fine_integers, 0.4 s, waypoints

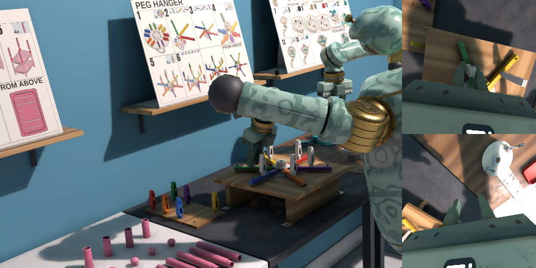R 468 -263 190, 1 -1 -100, -54 -84 0, 40. L 523 138 128, 36 -4 -93, -2 -100 3, 18. Base. Camera -442 1325 610, 68 -69 -24, -72 -69 -9
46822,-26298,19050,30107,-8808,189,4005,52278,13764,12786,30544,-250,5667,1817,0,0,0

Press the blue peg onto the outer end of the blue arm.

46828,-26283,19044,30105,-8807,185,4005,52174,13782,13170,30542,-248,5668,2817,2,-2,0
